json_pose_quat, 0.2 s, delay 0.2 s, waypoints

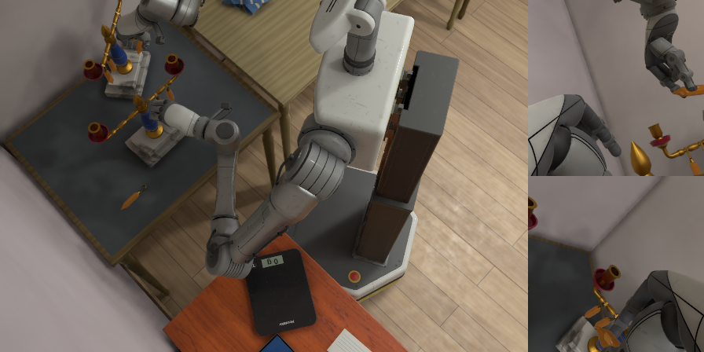R 696 -78 345, 5 -15 -99, 95 32 0, 4, tips 16 37 134, 17 65 136, 7 48 67, -11 46 61. L 598 68 275, 81 -18 -55, -58 -13 -81, 16, tips 15 -28 134, 17 -74 136, 7 -47 80, -11 -44 71. Base. Camera -29 705 1702, 17 -34 -92, -95 -31 -7
{"right": {"position": [0.696, -0.078, 0.345], "rotation": [0.066, 0.580, 0.811, -0.048], "gripper": 0.004, "thumb": [0.016, 0.037, 0.134], "index": [0.017, 0.065, 0.136], "middle": [0.007, 0.048, 0.067], "ring": [-0.011, 0.046, 0.061]}, "left": {"position": [0.598, 0.068, 0.275], "rotation": [0.247, -0.636, 0.611, -0.403], "gripper": 0.016, "thumb": [0.015, -0.028, 0.134], "index": [0.017, -0.074, 0.136], "middle": [0.007, -0.047, 0.080], "ring": [-0.011, -0.044, 0.071]}, "base": [0.000, 0.000, 0.000]}

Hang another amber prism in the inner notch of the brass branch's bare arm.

{"right": {"position": [0.685, -0.002, 0.361], "rotation": [0.026, 0.694, 0.717, -0.052], "gripper": 0.000, "thumb": [0.018, 0.051, 0.130], "index": [0.019, 0.050, 0.131], "middle": [0.007, 0.048, 0.068], "ring": [-0.011, 0.045, 0.061]}, "left": {"position": [0.603, 0.061, 0.308], "rotation": [0.385, -0.567, 0.600, -0.413], "thumb": [0.015, -0.029, 0.134], "ring": [-0.011, -0.044, 0.070]}}
